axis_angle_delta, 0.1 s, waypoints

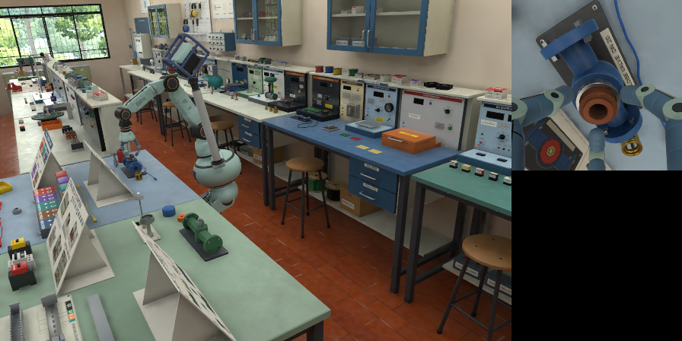R 401 235 968, -1 0 -100, -79 62 0, 54, tips 0 -35 146, 30 18 147, -31 18 147. Base. Camera 17 2607 1723, -14 -92 -37, -98 17 -5

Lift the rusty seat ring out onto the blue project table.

position: 0.0 0.0 -0.3; rotation: 0.68 -0.45 -0.58 0.6; gripper: 5.4; thumb: 0.0 -0.1 0.0; index: 0.0 0.0 0.0; middle: 0.0 0.0 0.0
